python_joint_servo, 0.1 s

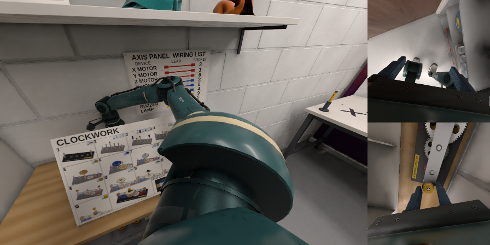R joints 95 59 -112 72 98 -74 -55, 513 -446 860, 0 0 -100, 92 -39 0, 35. L joints 4 27 -48 114 18 -89 60, 292 112 665, 10 -6 -99, 13 -99 7, 110. Torso joints 367. Base. Head -72 34. Camera 56 -84 1313, 25 -79 -57, -95 -31 0
right.servo_j([1.651, 1.028, -1.950, 1.259, 1.709, -1.289, -0.965])
right.gripper.move(0.035)
left.servo_j([0.063, 0.475, -0.834, 1.995, 0.315, -1.560, 1.050])
left.gripper.move(0.110)
torso.move(0.367)
base.move(0.000, 0.000, 0.000)
head.move(-1.260, 0.601)

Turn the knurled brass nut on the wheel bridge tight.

right.gripper.move(0.000)
head.move(-1.258, 0.601)
